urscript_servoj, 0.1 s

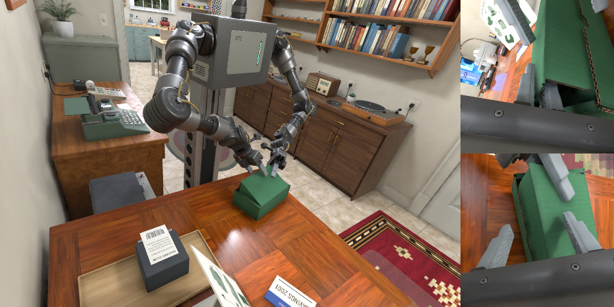R joints 63 42 -112 120 -18 -36 36, 404 -111 108, 30 52 -80, 92 6 38, 70. L joints 36 23 -100 90 26 -7 -31, 450 -64 96, 50 -83 -22, -37 3 -93, 8. Torso joints 841. Base. Camera 874 -783 668, -59 62 -52, 66 74 13
servoj([1.1038, 0.7298, -1.9497, 2.0980, -0.3078, -0.6308, 0.6241]) # right
rq_move(94) # right
servoj([0.6257, 0.3961, -1.7466, 1.5770, 0.4587, -0.1229, -0.5363]) # left
rq_move(236) # left
set_torso([0.841])
set_base([0.000, 0.000, 0.0000])

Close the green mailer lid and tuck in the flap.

servoj([1.1050, 0.7290, -1.9501, 2.0988, -0.3115, -0.6310, 0.6273]) # right
servoj([0.6287, 0.3972, -1.7482, 1.5822, 0.4504, -0.1325, -0.5348]) # left
rq_move(245) # left
set_base([0.000, 0.000, -0.0002])
